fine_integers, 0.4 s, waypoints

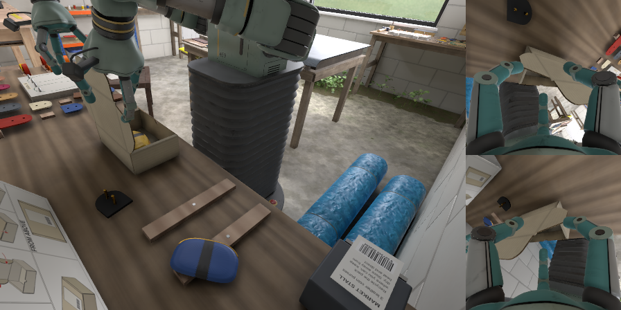R 606 -86 1023, 2 36 -93, -82 -53 -23, 73, tips 0 -44 147, 39 22 147, -39 23 147. L 602 173 1023, 3 -37 -93, 83 -50 23, 73, tips 0 45 146, 39 -22 147, -38 -22 147. Base. Camera 768 664 1242, -59 -55 -59, -71 70 6
60588,-8602,102298,-24730,12943,2132,7290,0,-4424,14667,3854,2216,14652,-3855,2253,14661,60248,17343,102282,24534,13273,-2142,7270,0,4464,14631,3873,-2240,14665,-3776,-2192,14652,0,0,0

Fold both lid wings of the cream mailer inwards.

60909,-5318,98905,-24708,12939,2020,7306,0,-4446,14609,3833,2263,14623,-3853,2238,14723,60521,14167,98871,24522,13297,-2034,7290,0,4464,14636,3885,-2195,14603,-3821,-2209,14656,21,12,0
